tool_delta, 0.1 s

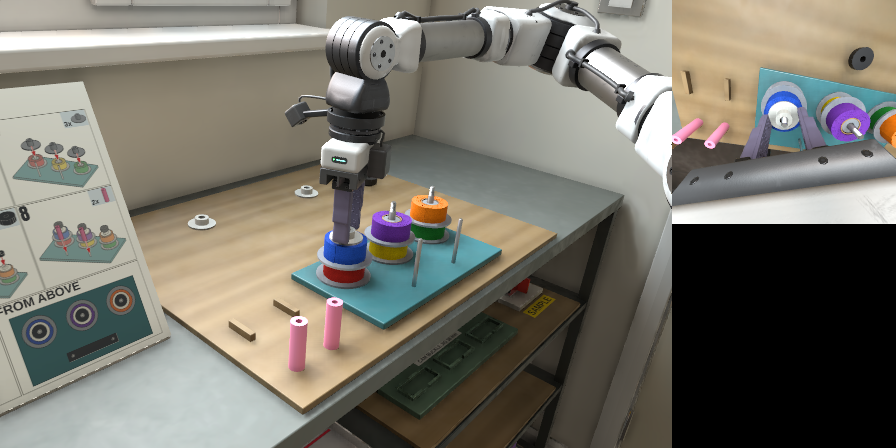R 36 309 677, 0 100 0, 31 0 95, 38. Base. Camera 404, 3 41 91, 100 -7 0

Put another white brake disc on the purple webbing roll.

R509503486500500500501 B500500500
